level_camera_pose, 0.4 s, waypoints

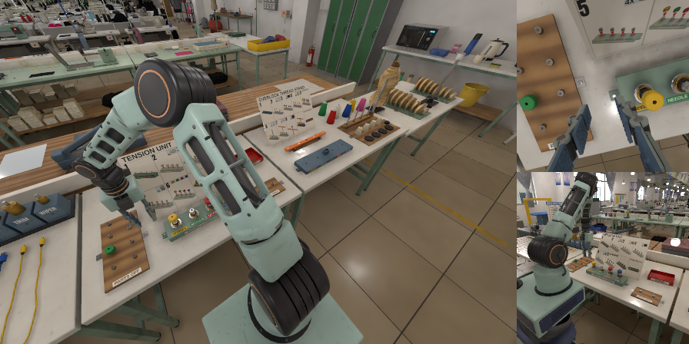R -415 596 345, 0 100 0, 83 0 56, 41. Base. Camera 725, 0 71 70, 100 0 0
R396649336500600500583500556041 B500500500

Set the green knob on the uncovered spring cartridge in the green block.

R364661320499600501583500556041
